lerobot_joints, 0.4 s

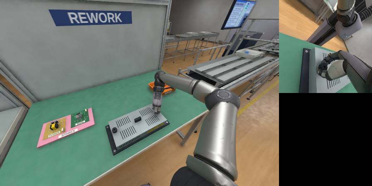R joints 132 62 39 83 -40 -103 -126, 406 -314 863, 0 0 -100, -74 67 0, 18, tips 13 25 104, 20 55 105, 6 56 104, -9 36 48. Torso joints 621. Base. Camera 127 -43 1305, 68 -36 -63, -47 -88 0
{"j1.pos": 132.1, "j2.pos": 61.6, "j3.pos": 39.2, "j4.pos": 82.6, "j5.pos": -40.0, "j6.pos": -103.2, "j7.pos": -125.9, "grip.pos": 23, "thumb_x.pos": 13.0, "thumb_y.pos": 25.0, "thumb_z.pos": 104.2, "index_x.pos": 19.7, "index_y.pos": 55.4, "index_z.pos": 104.6, "middle_x.pos": 5.5, "middle_y.pos": 56.5, "middle_z.pos": 104.3, "ring_x.pos": -8.6, "ring_y.pos": 35.8, "ring_z.pos": 47.6, "t1.pos": 621.4, "forward.pos": 0.0, "left.pos": 0.0, "turn_left.pos": 0.0}

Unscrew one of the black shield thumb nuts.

{"j1.pos": 130.1, "j2.pos": 57.6, "j3.pos": 40.0, "j4.pos": 82.5, "j5.pos": -43.9, "j6.pos": -108.0, "j7.pos": -139.4, "grip.pos": 25, "thumb_x.pos": 13.3, "thumb_y.pos": 23.0, "thumb_z.pos": 104.3, "index_x.pos": 19.7, "index_y.pos": 57.0, "index_z.pos": 104.8, "middle_x.pos": 5.6, "middle_y.pos": 58.3, "middle_z.pos": 104.6, "ring_x.pos": -8.6, "ring_y.pos": 35.8, "ring_z.pos": 47.5, "t1.pos": 621.4, "forward.pos": -0.1, "left.pos": 0.1, "turn_left.pos": 0.0}
